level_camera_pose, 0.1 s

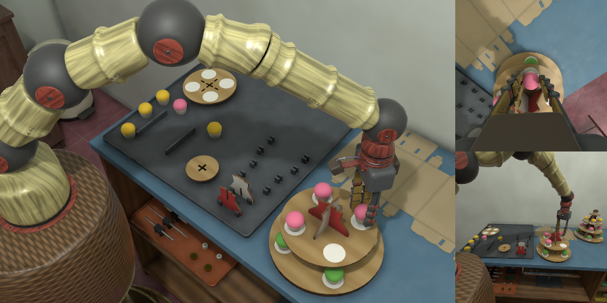R 239 962 679, 0 100 0, 17 0 -99, 39. Base. Camera 1899, -5 74 67, 100 7 0
R560740420500600500517500401039 B500500500

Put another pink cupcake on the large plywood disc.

R560741420500600500517500401039
